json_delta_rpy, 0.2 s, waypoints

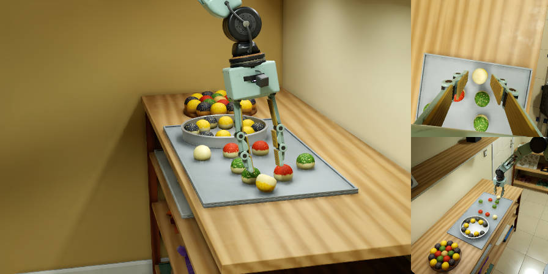R 962 -249 95, 12 -16 -98, -99 -2 -12, 64. Base. Camera 521 -1829 630, 18 94 -28, 98 -19 -2

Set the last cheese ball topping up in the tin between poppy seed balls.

{"arm": {"position": {"x": -0.1, "y": -3.3, "z": 0.0}, "rotation": {"roll": 10.2, "pitch": -0.4, "yaw": -2.5}}, "base": {"forward": 0.0, "left": -0.1, "turn_left": 0.0}}
